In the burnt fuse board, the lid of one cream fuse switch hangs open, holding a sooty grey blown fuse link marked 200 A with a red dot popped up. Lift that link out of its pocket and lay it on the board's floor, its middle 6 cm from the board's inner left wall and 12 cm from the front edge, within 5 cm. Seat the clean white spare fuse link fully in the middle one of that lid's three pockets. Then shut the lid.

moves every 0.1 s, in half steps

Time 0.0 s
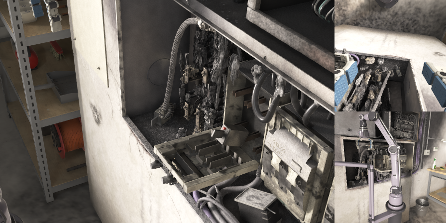C534 R431620516509600498446507584106

R500500500500500500460
R507520512504518498460
R518550527512548495460
R524570537518566495460
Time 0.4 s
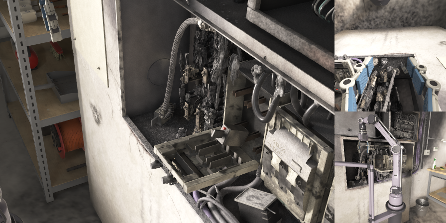C534 R433627520511599501468502595057

R526572537520568493460
R526570537520568495463
R526568539520568497500
R528568536520570497500
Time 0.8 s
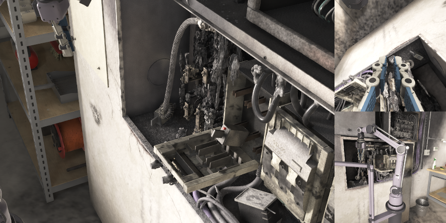C534 R439641527517598508513490599012

R528566536522568499500
R528564536524568501500
R530562534524568501500
R530562534526568501500
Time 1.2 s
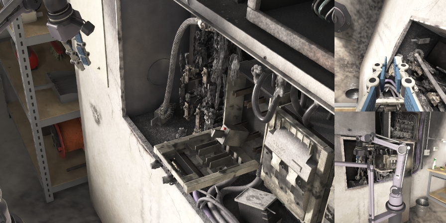C534 R446658536524596515565472571012

R530560534528568502500
R532558534528568504500
R534556534528566506500
R534556534530566506500
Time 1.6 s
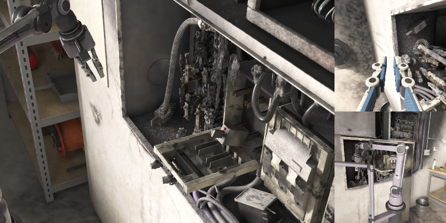C534 R454671544531592522590464523012

R532554532532564506500
R534552532533564508500
R534550530533562510500
R536548530535562512500
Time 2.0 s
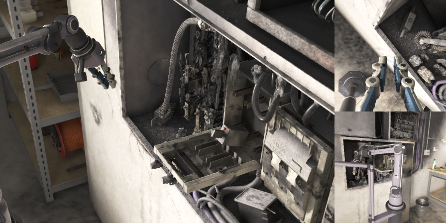C534 R461683551538588528591471469012

R536548530537562512500
R540550532537560512500
R548554537537560514500
R556560541531548510500
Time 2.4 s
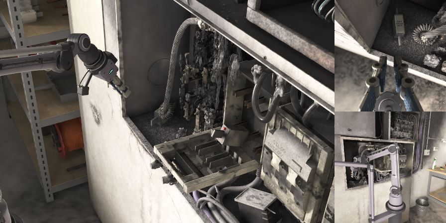C534 R470693558543584533571491431012

R565568544520530507500
R552552535510514503500
R523522515
hold
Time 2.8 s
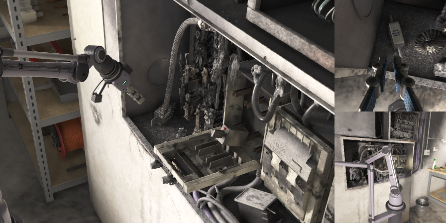C534 R480703564546582535561500421012

hold
hold
hold
R512530493510494491524
R523558485517488483500
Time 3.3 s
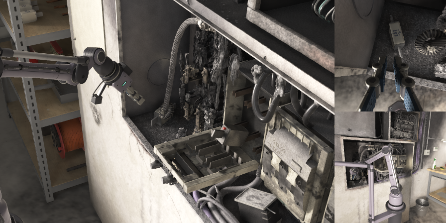C534 R480704564546581536562500421012

R527568480519484479500
R527566486519486479500
R532560500513490485500
R533552516506494494500
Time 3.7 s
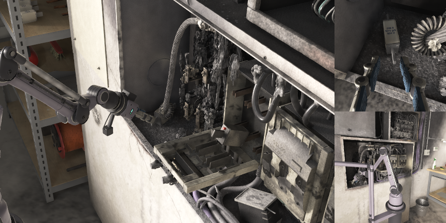C534 R487720562553566553570500429036

R527540522502498498500
R521528519
R513514509
hold
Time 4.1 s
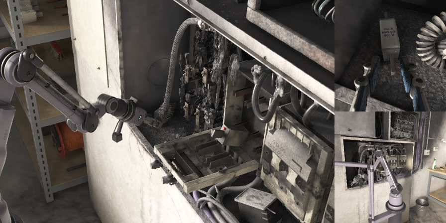C534 R492727565554565554571500429036

R500500500
hold
R498500500500500500464
hold
R500500500
hold
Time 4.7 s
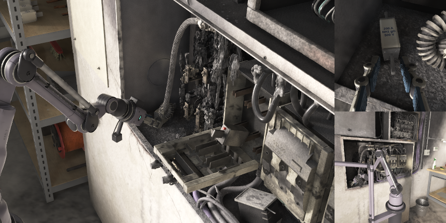C534 R492727565553565554571500429036

hold
hold
hold
hold
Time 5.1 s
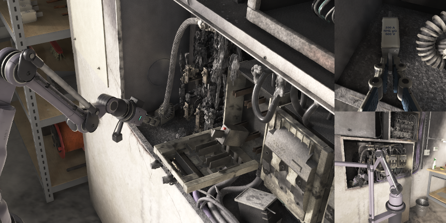C534 R492727565553565554571500429005

hold
hold
R497496520500520500500
R496494540498540500500
